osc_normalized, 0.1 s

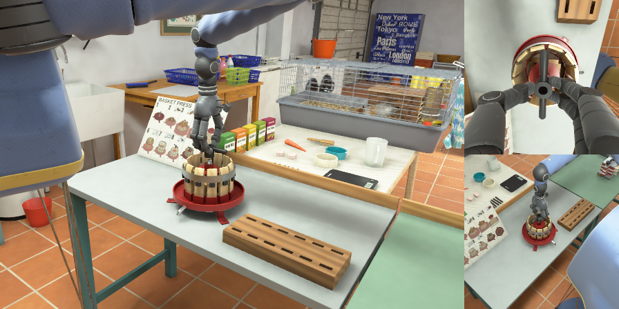R 629 58 1021, 6 0 -100, -95 -31 -6, 22, tips 0 -22 176, 15 22 178, -15 22 177. Base. Camera -22 -906 1415, 58 74 -34, 80 -60 4

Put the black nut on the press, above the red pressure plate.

[-0.002, -0.001, -0.010, 0.000, 0.000, 0.000, 0.91, 0.000, 0.000, 0.000, 0.000, 0.000, 0.000, 0.000, 0.000, 0.000, 0.000, 0.000, 0.000]
